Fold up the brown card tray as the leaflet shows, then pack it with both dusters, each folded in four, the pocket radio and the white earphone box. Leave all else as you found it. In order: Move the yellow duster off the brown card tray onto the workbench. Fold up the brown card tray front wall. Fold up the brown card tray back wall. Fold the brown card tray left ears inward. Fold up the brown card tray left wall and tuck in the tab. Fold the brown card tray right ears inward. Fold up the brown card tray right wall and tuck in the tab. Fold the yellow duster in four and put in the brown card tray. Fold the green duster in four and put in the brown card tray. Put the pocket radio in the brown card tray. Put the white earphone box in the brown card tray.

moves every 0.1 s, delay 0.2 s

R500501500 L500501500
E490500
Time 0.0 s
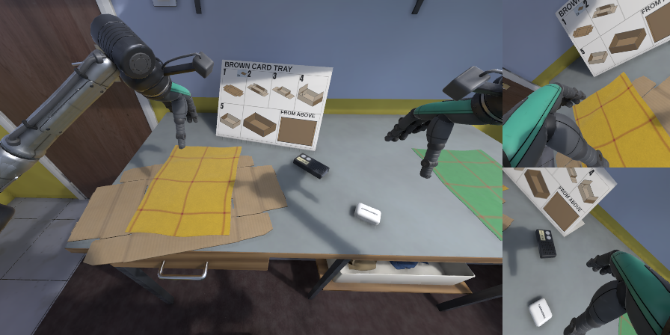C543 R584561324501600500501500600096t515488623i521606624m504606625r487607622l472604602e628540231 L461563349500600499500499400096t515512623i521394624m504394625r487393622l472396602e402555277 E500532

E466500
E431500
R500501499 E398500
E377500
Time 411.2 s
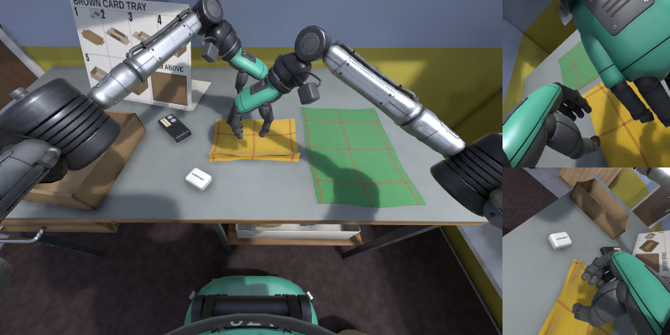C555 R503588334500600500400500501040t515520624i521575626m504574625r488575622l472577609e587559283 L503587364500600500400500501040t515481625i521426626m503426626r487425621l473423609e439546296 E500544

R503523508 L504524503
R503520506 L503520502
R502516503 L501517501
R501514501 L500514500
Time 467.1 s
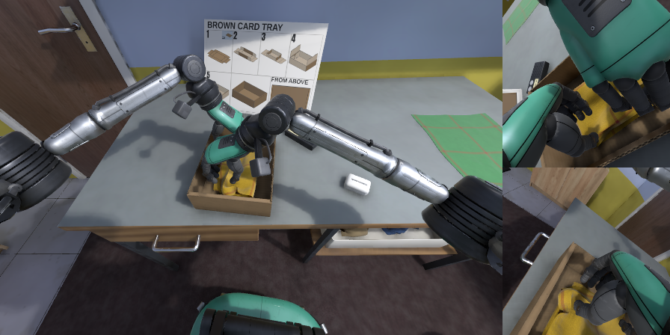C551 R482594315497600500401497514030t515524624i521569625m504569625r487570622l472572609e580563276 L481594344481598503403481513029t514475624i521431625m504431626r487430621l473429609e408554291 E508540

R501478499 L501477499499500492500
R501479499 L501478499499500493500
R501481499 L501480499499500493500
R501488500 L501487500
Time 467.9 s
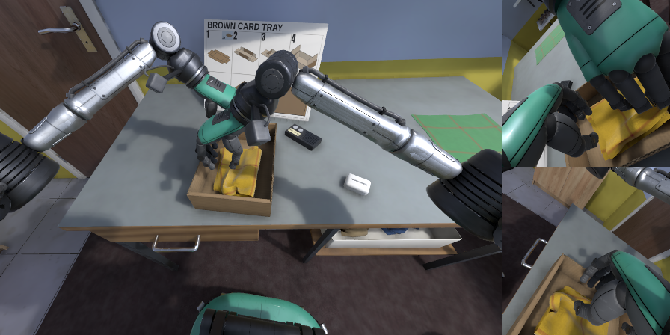C551 R483580315500600499401500514030t515524624i521569625m504569625r487570622l472572609e579557279 L483580344500600501401499513029t514475624i521431625m504431626r487430621l473429609e406552290 E508540

hold
B500498500
B501492500
B502483501
B503474501
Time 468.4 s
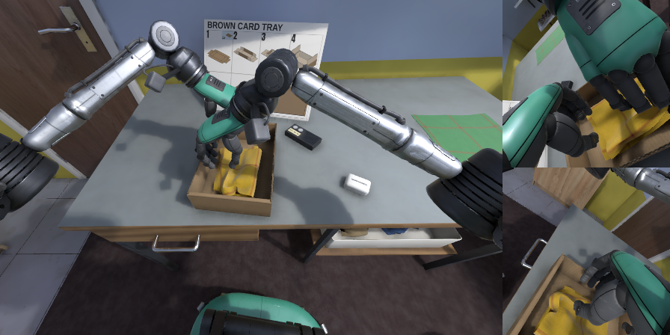C551 R483580315500600499401500514030t515524624i521569625m504569625r487570622l472572609e580557279 L483580344500600501401500513029t514475624i521431625m504431626r487430621l473429609e407552290 E508540

B504465501
B505457501
B506450502
B507444502
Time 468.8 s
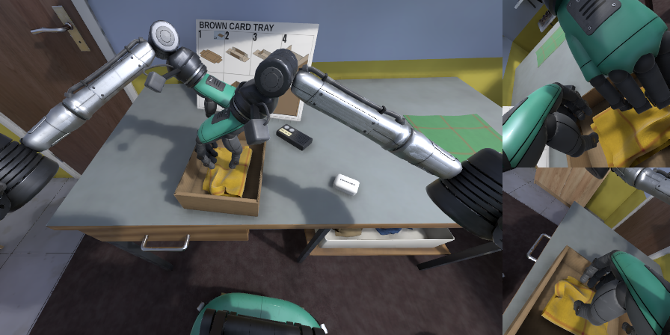C551 R483580315500600499401500514030t515524624i521569625m504569625r487570622l472572609e582557279 L483580344500600501401500513029t514475624i521431625m504431626r487430621l473429609e409552290 E508540

B508438502
B508433502
B508429502
B508427502
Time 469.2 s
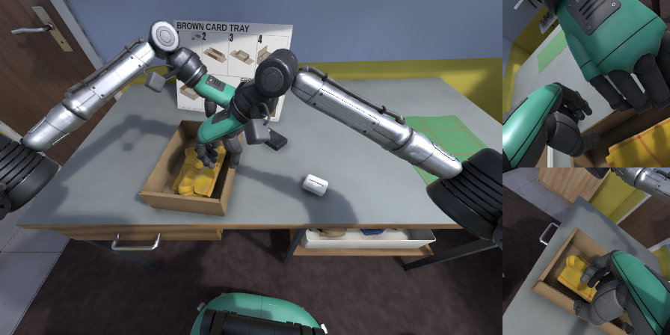C551 R483580315500600499401500514030t515524624i521569625m504569625r487570622l472572609e583557279 L483580344500600501401500513029t514475624i521431625m504431626r487430621l473429609e410552289 E508540

B509427502
B509428502
B509429502
B508431502
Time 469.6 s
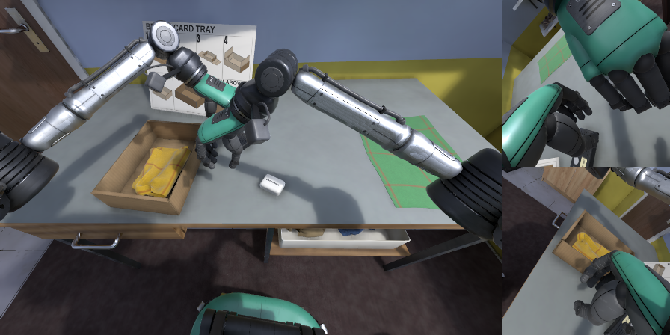C551 R483580315500600499401500514030t515524624i521569625m504569625r487570622l472572609e582557279 L483580344499600501401499513029t514475624i521431625m504431626r487430621l473429609e410552290 E508540

B507435502
B507440502
B507446502
B506453501
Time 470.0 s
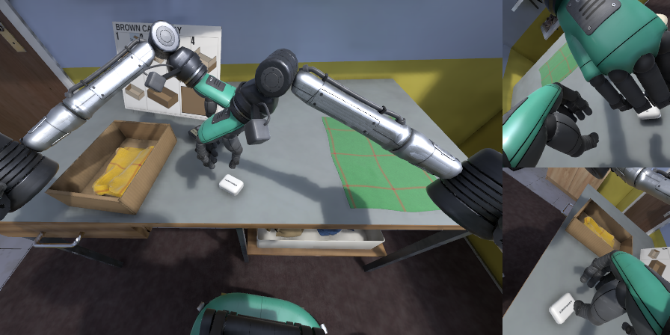C551 R483580315500600499401500514030t515524624i521569625m504569625r487570622l472572609e581557279 L483580344499600501401499513029t514475624i521431625m504431626r487430621l473429609e409552290 E508540

B504461501
B503470501
B502479501
B502488500
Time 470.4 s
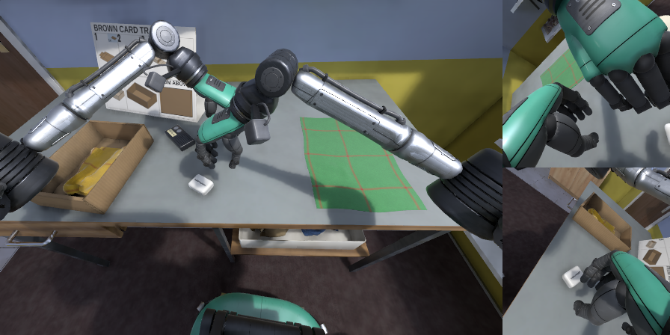C551 R483580315500600499401500514030t515524624i521569625m504569625r487570622l472572609e579557279 L483580344499600501401499513029t514475624i521431625m504431626r487430621l473429609e407552289 E508540

hold
hold
hold
hold
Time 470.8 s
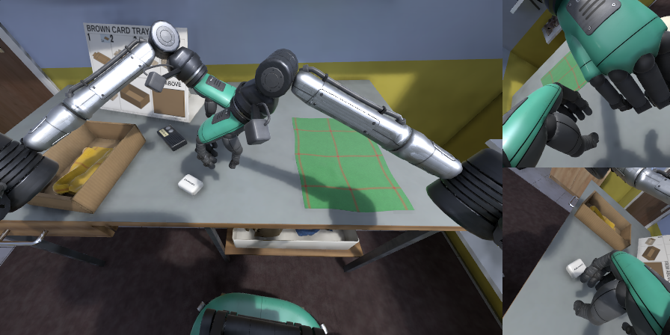C551 R483580315500600499401500514030t515524624i521569625m504569625r487570622l472572609e578557279 L483580344499600501401499513029t514475624i521431625m504431626r487430621l473429609e406552290 E508540

hold
hold
hold
hold
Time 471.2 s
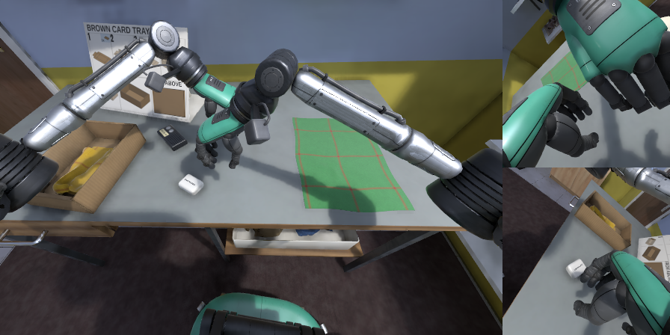C551 R483580315500600499401500514030t515524624i521569625m504569625r487570622l472572609e579557279 L483580344499600501401499513029t514475624i521431625m504431626r487430621l473429609e406552290 E508540

hold
hold
E493501
E471503
E443506
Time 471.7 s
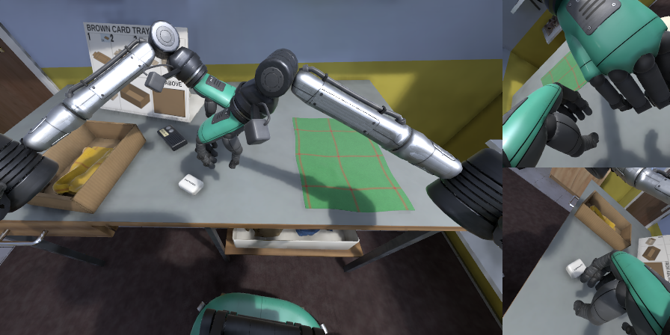C551 R483580315500600499401500514030t515524624i521569625m504569625r487570622l472572609e579557279 L483580344499600501401499513029t514475624i521431625m504431626r487430621l473429609e406552290 E508540

E424508
E427508
E450505
hold
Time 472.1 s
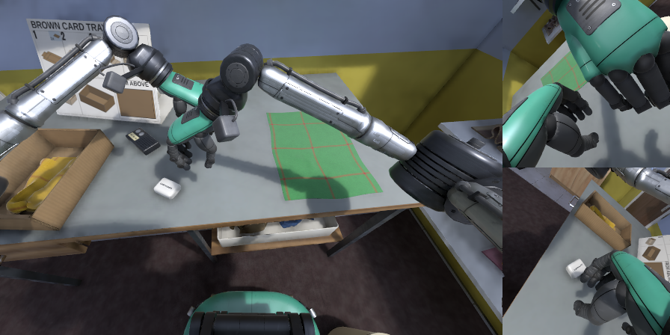C553 R465579310500600499400500492030t515524624i521569625m504569625r487570622l472572609e566556295 L458579338499600501400499492029t514475624i521431625m504431626r487430621l473429609e395552269 E495541

hold
hold
hold
hold
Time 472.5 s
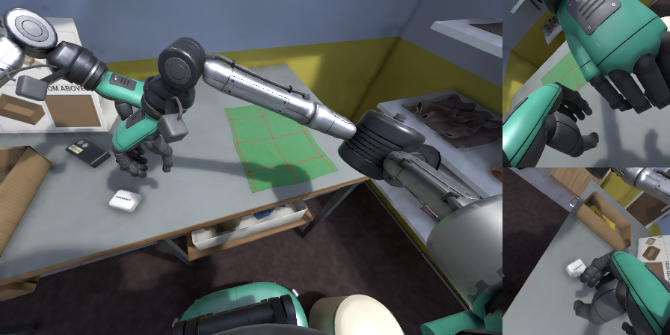C553 R454579305500600499402500480030t515524624i521569625m504569625r487570622l472572609e556556303 L445579332499600501402499479029t514475624i521431625m504431626r487430621l473429609e391552255 E488542

hold
R506501503500502500500 L501501500500499500500
R513502506500503500500i500501500m500501500l500501500 L503501501500498500500t501501500i500499500l500499500
R521503510500505500500 L505502502500498500500
R526503512500507500500 L507502502500497500500
R532503516500509500500 L508502503500496500500
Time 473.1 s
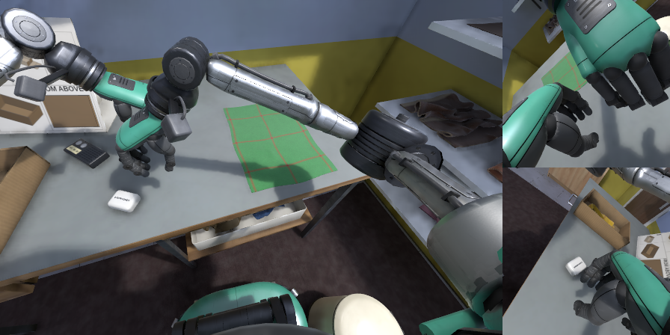C553 R458580307500600499402500482030t515524624i521570625m504569625r487570622l472572609e561557303 L445579332499600501403499477030t515475624i521430625m504431626r487430621l473428609e391552255 E488542

R536503518500509500500t500499500r500501500 L509502503500495500500t500501500m500499500r500499500
R539504519500510499500 L510503504500495500500
R540504520500510499500 L510503504500495500500
R540505520500511500500 L510503505501494500500
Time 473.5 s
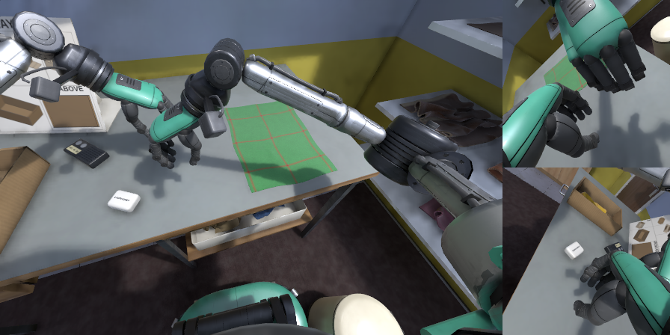C553 R471580313500600499400500495031t515524624i521570625m504570625r487570622l472572609e575558300 L448580333499600500404499472031t515476624i521430625m504430626r487430621l473428609e392552256 E488542

R539504521500511500500m500501500l500501500e535494487 L511503505501493500500l500499500
R539505522499512499500 L514504505500491500500
R538505523500513499500 L516504506500489500500
R537507524500513500500 L519505508500487499500
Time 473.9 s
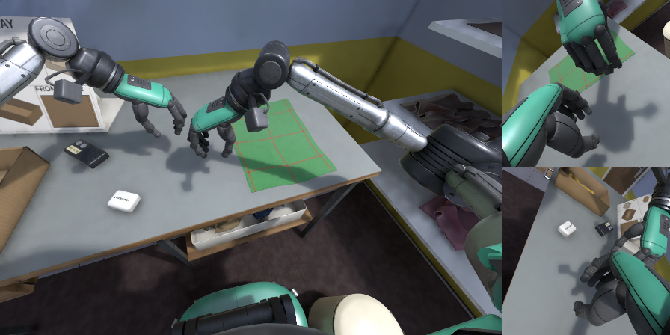C553 R488582321500600500401500511032t515523624i521570625m504570625r487571622l472573609e590556294 L453581335499600501407499463032t515477624i521430625m504430626r487429621l473427609e393553257 E488542

R536507526500514500500t500499500i500501500r500501500 L521505509501485499500t500501500i500499500m500499500r500499500
R536507527500515500500 L523506510501484500500
R535507527500515499500 L524507511501483500500
R535507527500515499500 L524507511501483500500
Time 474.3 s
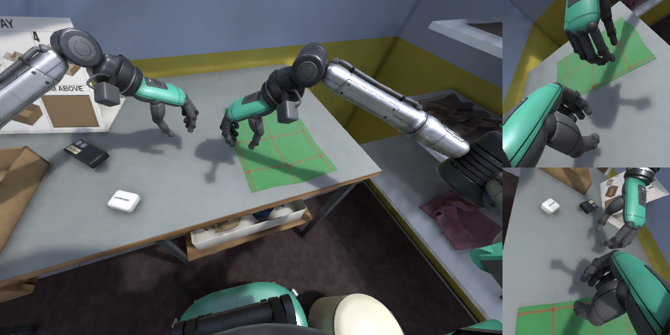C553 R504584332500600499405500530032t514523624i521570625m504571625r487571622l472573609e600555287 L461583339500600501416500446033t515477624i521430625m504429626r487429621l473427609e396554260 E488542

R535508527500516500500l500501500 L524507510500482500500l500499500e511499511
R535508527500516500500 L524506511500482500500
R534507527500515500500 L524506511501482500500
R532508526500515500500 L523508510501482499500
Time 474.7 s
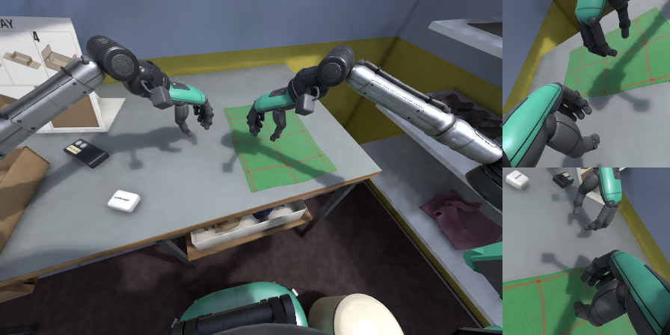C553 R518587343500600499414500551033t514523624i521571625m504571625r487572622l472574609e607552282 L471585343499600500432499426034t515477624i521429625m504429626r487428621l473426609e401554265 E488542

R530508524500514500500e508493493 L522509509501482499500
R527509521500513499500 L521510509501482500500
R524509519501513499500t501499500i500501500m500501500r500501500 L520509508501482500500t500501500i500499500m500499500r500499500
R520511517501512500500 L518511507501482500500
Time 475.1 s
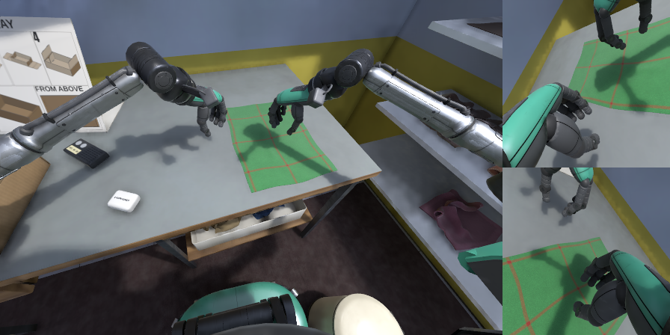C553 R532590353499600499426500567033t514523624i521571625m504571625r487572622l472574609e610551279 L480588348500600501453500412034t515477624i521429625m504429626r487428621l473426609e409556270 E488542

R519510516501511500500 L517512507501482500500
R517510515500511500500 L517512507501482500500
R517511515500511500500 L517512507501482500500
R516511514501510501500 L516512506501483500500
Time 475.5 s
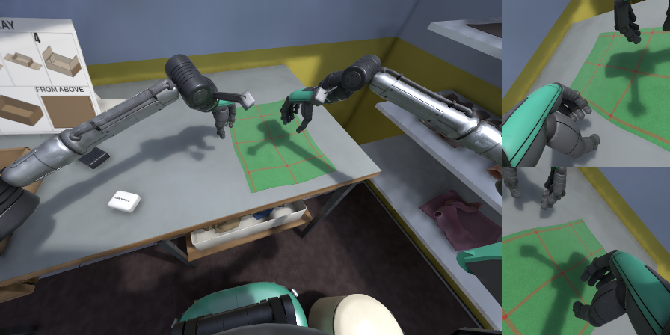C553 R540594360500600500438500579035t515522624i521572625m504572625r487573622l472574609e611551278 L488593351499600501477501403035t515478624i521428626m504428626r487427621l473426609e418559274 E488542

R515510513501510500500 L516512506501484500500
R514509512501509500500 L514510506501485500500e522500508
R511508511501508500500 L512508505501487500500e520499507
R509506508500506500500 L509507504501489500500e516499505
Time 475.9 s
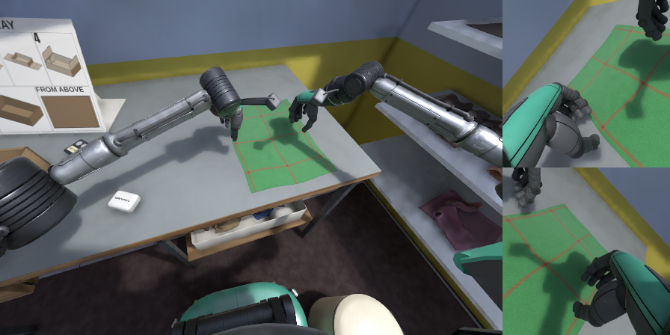C553 R547597366499600500451499587035t515522624i521572625m504572625r487573622l472574609e610552278 L494597354499600502501502400035t515478624i521428626m504428626r487427621l473426609e428560277 E488542

R507504506500504500500 L507505502501492500500
hold
L501501500
hold
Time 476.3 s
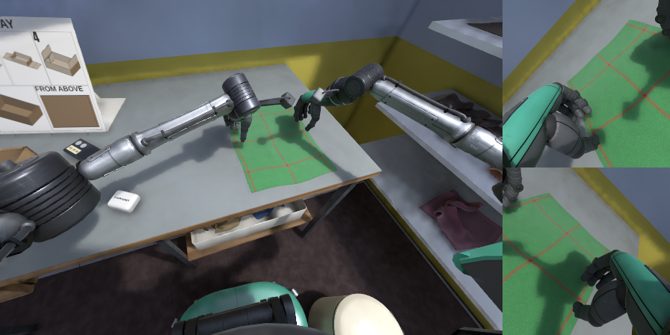C553 R551599369499600501458499591035t515522624i521572625m504572625r487573622l472574609e610552278 L498599355499600503516503401035t515478624i521428626m504428626r487427621l473426609e433560279 E488542

hold
R500503500 L500502500
R500504500 L500504500
R500507501 L499508500499500499500
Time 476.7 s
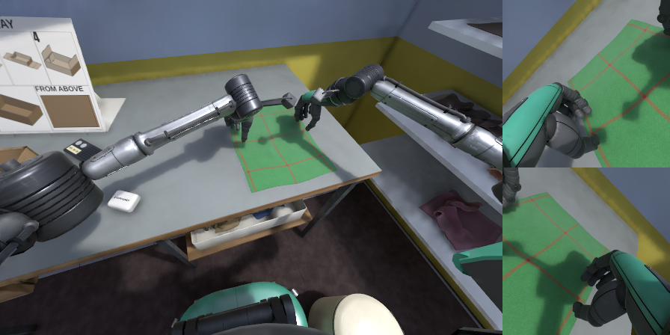C553 R551599369499600501458499591035t515522624i521572625m504572625r487573622l472574609e610552278 L498599355499600503516503401035t515478624i521428626m504428626r487427621l473426609e433560279 E488542

R500510501501500500500 L499511501
R500513501 L498513501
R499513501501500500500 L499512501
R499510501 L499510501500499499500
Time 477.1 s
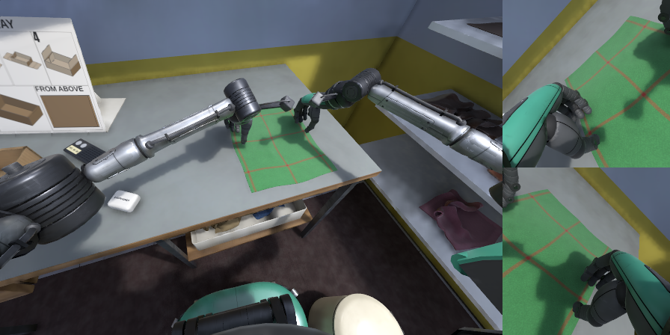C553 R551603369499600501458498591035t515522624i521572625m504572625r487573622l472574609e610554277 L498603355499600502516502401035t515478624i521428626m504428626r487427621l473426609e433561278 E488542

R499508501 L500508500
R500506500 L500506500
R500505500 L500505500
R501505500 L500504500
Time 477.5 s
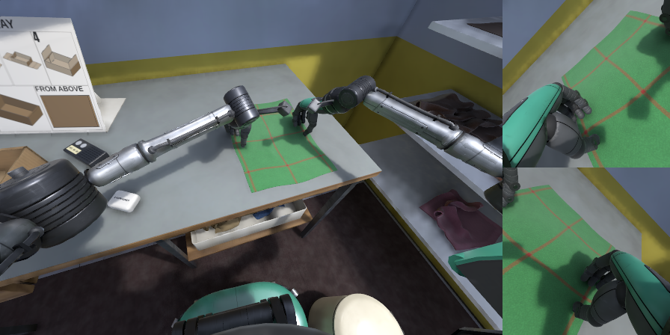C553 R550606370499600502458498590035t515522624i521572625m504572625r487573622l472574609e609555278 L497606356500600502516502401035t515478624i521428626m504428626r487427621l473426609e433563277 E488542

R500505500 L500504500
hold
R500504500
Rt500500501 L500503500
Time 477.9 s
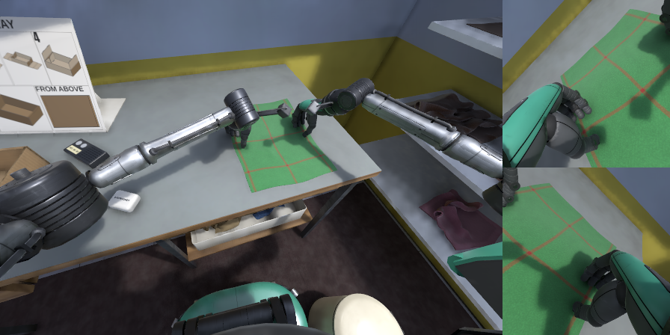C553 R551607370499600502458498591035t515522624i521572625m504572625r487573622l472574609e609555278 L498607356500600502516502401035t515478624i521428626m504428626r487427621l473426609e434563278 E488542

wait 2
Rt500502500i500499500m500499500r500496500l500496500 Lt500497500i500502500m501502500r500505500l500505500
Rt500507499i500497500m500498500r500494500l500494500 Lt500493499i500504499m501503499r500507500l500506500
Rt500501500i500499500m500499500r500499500l501500500 Lt501490498i500506499m500504499
Lt501492498i500504499r500504500l500503500
Rt500503500i500499500r500499500l500499500 Lt500502501i500499501m500500501r500497500l500497500
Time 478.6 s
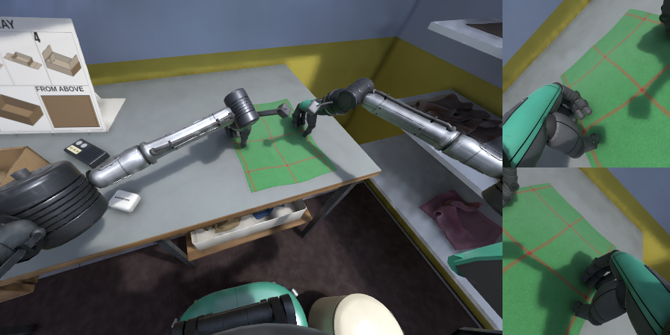C553 R551607370499600502458498591032t515523624i521570625m504570625r487568622l472570610e609555278 L498607356500600502516502401028t515474624i521432625m504430625r487433621l473431609e434563278 E488542

Rt500507499i500497500m500499500r500495500l500495500 Lt499506502m500499501
Rt500502500i499500500m500499500r500497500l500497500 Lt500503501i500499500m500500501r500501500l499501500
Rt500509498i500497499m500497499r500497500l500497500 Lt500495499i500505499m500503499r500506500l499506500
Rt500501500i500498500m500498500r500501500l500501500 Lt501488497i500508498m500505498
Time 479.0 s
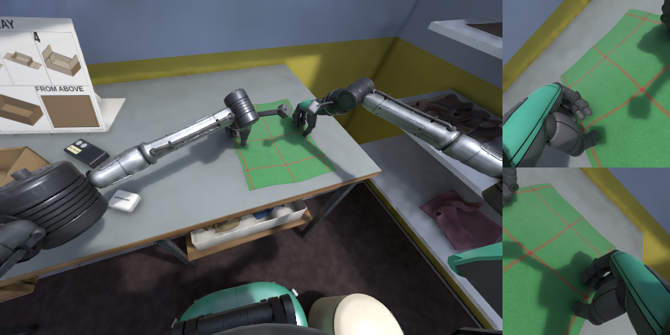C553 R551607370499600502458498591030t515524625i521569625m504570625r487566622l473568610e609555278 L497607356500600502516502401027t515473624i521431626m504431626r487431621l473429609e434563278 E488542

Rt500506499i500498500m500499500r500498500l500498500 Lt501487497i500508499
Rt501515497i500494499m500498500 Lm500503499l500502500
Rt500502500i500499500m500499500r500501500l500501500 Lt499510502i500495501m500498501r500496500l500496500
Rt500506499i500498500m500498500r500497500l500497500 Lt499512503
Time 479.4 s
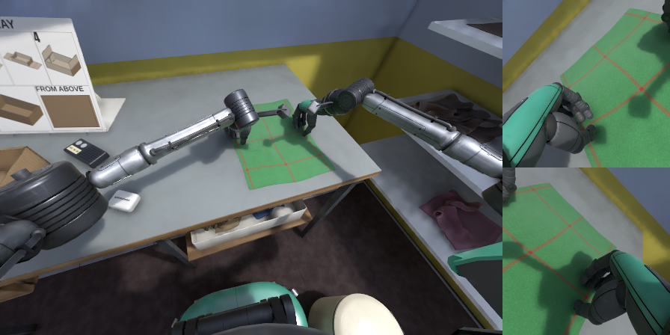C553 R551607370499600502458498591024t515527624i521566625m504568625r487565622l473567610e609555278 L497608356500600502516502401008t516461621i521440624m504436624r487438621l472435609e434563277 E488542

Rt500495501i500503501r500502500l500502500 Li500492502r500496500
Rt500498500i500501500m500501500r500498500l500498500 Li500496502m500500501r500499500l500499500
Rt500504500i500498500m500499500r500497500l500497500 Lt500499500i500500501r500505500l500505500
Rt501509498i500494499m500498499 Lt500494499i500503499m500502500
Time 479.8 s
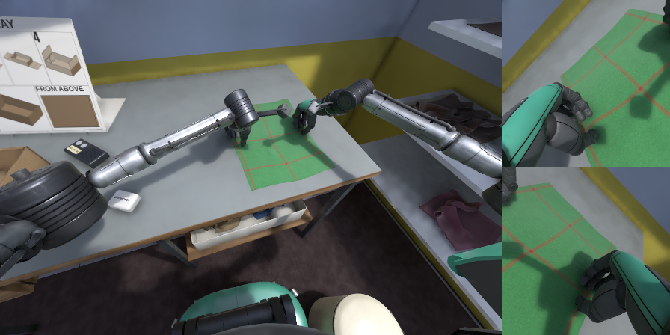C553 R551607370499600502458498591020t515531623i521566625m504566625r487565622l472567610e609555278 L497607356500600502516502401022t515470624i521434626m504433625r487433622l472431609e434563277 E488542

Rt501512497i500493498m500497499 Lt500492498i500504498m500502499r500505500l500505500
Rt501516495i499492498m500495499r500498500l500498500 Lt501490498i500506498m500503499
R500502500t501509497i500495499 Lt501492498i500505499
Rt499488504i500505502m500500502r500503500l500503500 Lt501493498i500504499m500503499
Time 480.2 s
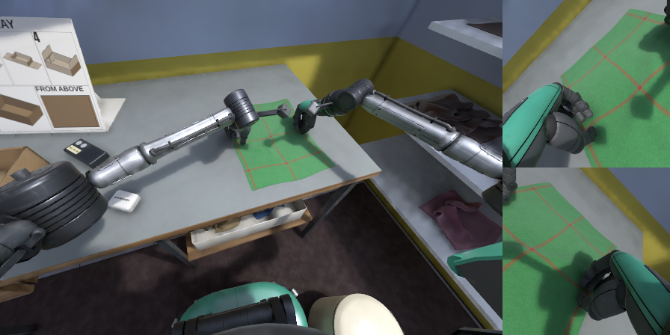C553 R551608370499600502458498591004t516542621i521558623m504564624r487561622l472563610e609555278 L497607356500600502516502401012t516463622i521438624m504435625r487439622l472437609e433563277 E488542

Rt499487505m500503502r500501500l500501500 Lt499509503i500496502m500499501r500498500l500498500
Rt499488504i500505502m500500502r500502500l500502500 Lt499505502i500498501m500500501r500502500l500501500
Rt499496501m500501500r500497500l500497500 Lt499508503i500497501m500500501r500499500l500499500
Rt500503499i500496499m500498499r500495500l500495500 Lt500500501i500500501r500503500l500503500
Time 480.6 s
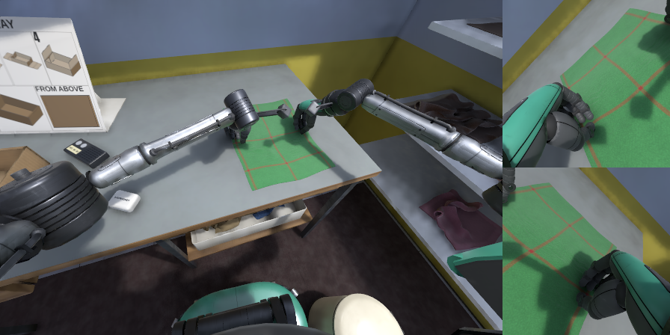C553 R551607370499600502458498591012t516536623i521563625m504563625r487562622l472564610e609555278 L497607356500600502516502401011t516464623i521439625m504436625r487438622l472436609e434563277 E488542

Rt501508498i500493498m500497499 Lt500493498i500504499m500502499l500503500
Lt501487496i500507498m500503499r500503500
Rt501512496i500494498m500497499 Lt501487496i500508498m500504499r500503500l500503500
Rt501511496i500495498m500497499r500499500l500499500 Lt501492497r500502500
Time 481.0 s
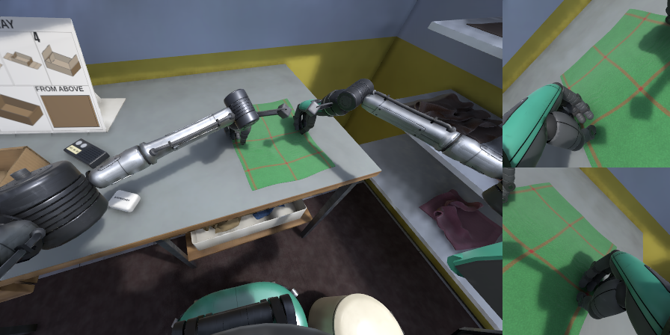C553 R551608370499600502458498591003t516541622i521557624m504561624r487558622l472560610e609555278 L497607356500600502516502401004t516459622i521442624m504438624r487441622l472440609e434563277 E488542

Rt501512495i499494498m500496499 Lt501493497i499505498m500503499
Rt499490504i500503502m500501502r500502500l500502500 Lt499511503i500498501m500502501r500498500l500498500
Rt499493503i500503501m500502501r500499500l500499500 Lt500504502i500499500m500499501r500501500l500501500
Rt500502500i500498499m500499500r500498500 Lt499510503i500498501m500499501r500498500l500498500
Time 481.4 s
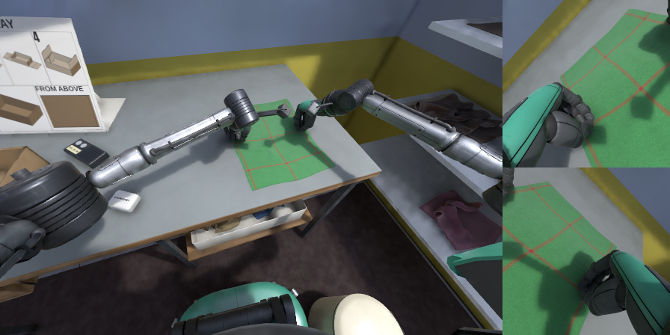C553 R551608370499600502458498590000t516546621i521556624m504558624r487557622l472559610e609555278 L497607356500600502516502401000t516455621i521444624m504442624r487443622l472441609e434563277 E488542

Rt500495502i500502501m500501501r500499500l500499500 Lt500503501r500503500l500503500
Rt500501500i500499500m500500501r500498500l500498500 Lt500496499i500502500m500501500
Rt501506498i500497499m500498500 Lt500502501i500498501m500499501r500501500l500501500
Rt501511496i500494498m500497499r500498500l500498500 Lt501494498i500502499m500501500r500501500l500501500
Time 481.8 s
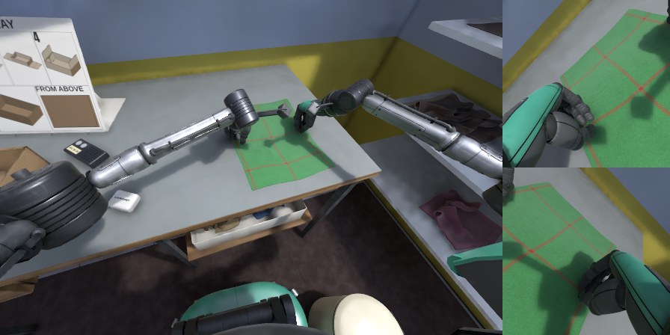C553 R551608370499600502458498591000t515542623i521557625m504558625r487556622l472558610e609555278 L497607356500600502516502401004t515461623i521443625m504441624r487444622l472442609e434563277 E488542

Rt501508497 Lt501488496i500506498m500503499r500501500l500501500
Rt501505498i500496499m500499499 Lt502485494i500508497m500504498r500502500
Rt500492503i500502501m500500501r500502500l500502500 Lt502483493i500509497m500505498
Rt500495502m500502501r500499500l501500500 Li499510496r500501500l500501500
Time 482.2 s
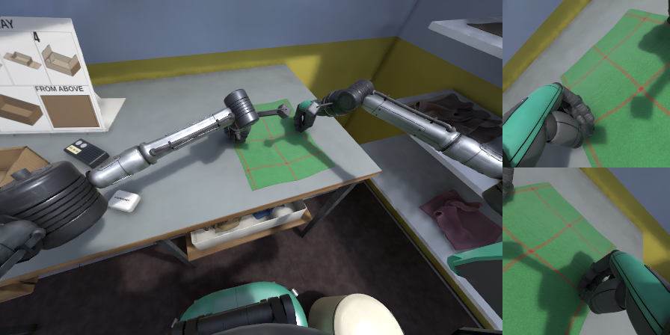C553 R551608370499600502458498591000t515546622i521556624m504556624r487554622l472556610e609555278 L497607356500600502516502401000t515454621i521445624m504444624r487445622l472443609e434563277 E488542

Rt500502499i500499499m500500501 Lt500509503i500497501m500497502r500499500l500499500
Rt501509496i500495498m500498499l500498500 Lt501501501i499503499m500499501r500501500l500501500
Rt502518492i499490496m500495498 Lt500507503i500499501m500499502r500502500l500502500
Rt504527485i499484494m501492497 Lt500501502i500502501m500503501r500505500l500505500
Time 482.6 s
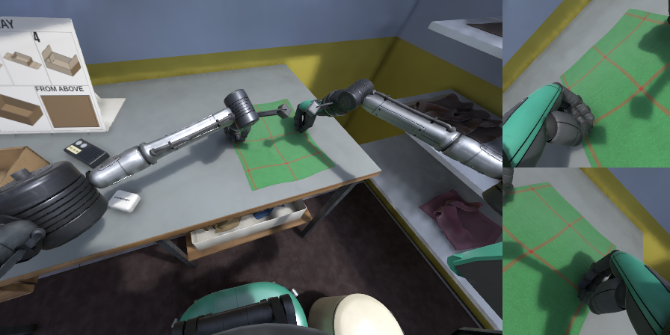C553 R551608370499600502458498591000t515545622i521556624m504557624r487554622l473556610e609555278 L497607356500600502516502401000t515456622i521444624m504444624r487446622l472443609e434563277 E488542

Rt505527484i499483493m501493497 Li500502501m500503501r500505500l500505500
Rt500494504i500499501m500499502r500494500l500494500 Lt500498501i500504500m500504500r500505500l500505500
Rt500492505i498498501m499498502 Lt500496500i500505500m500505500
Rt500493504i497498501l501494499 Lt500496500i500506499m500505500
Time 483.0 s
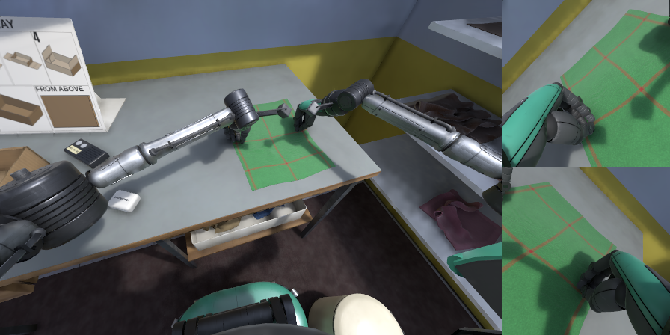C553 R551608370499600502458498591000t515551620i524554624m505554624r487552622l472555610e609555278 L497607356500600502516502401000t515457624i521446626m504447625r487451622l472449609e433563277 E488542

Rt501499502i498495500m500495500 Lt500496500i500507499m500505500
Rt501501501i499494499m500494500 Lt501489496i499508497m500503498
Ri500493499 Lt503473488i498517493m501509496
Rt502510497i499489497m501494498 Lt506459478i497523489m501512494
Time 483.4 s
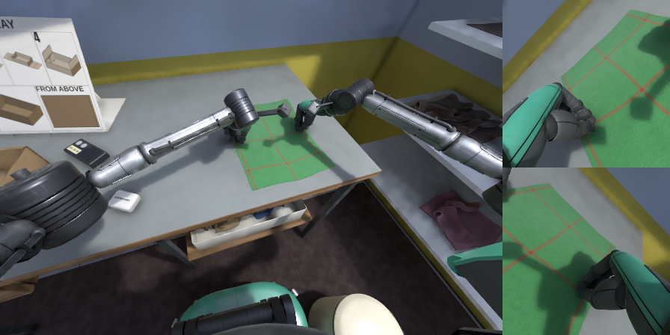C553 R550607370499600503457497590000t514546625i521554626m504552626r487547622l473549609e609555278 L497607356500600502516502401000t514457626i521449626m504450626r487453622l472451609e434563277 E488542

Rt504526488i498482492m501491495 Lt507458477i497523488m501512494
R500502500500500500500t506539478i496475488m502487493 L500501500
R500501500t507539478m502487493 L501501500m498511494
Lt505462478
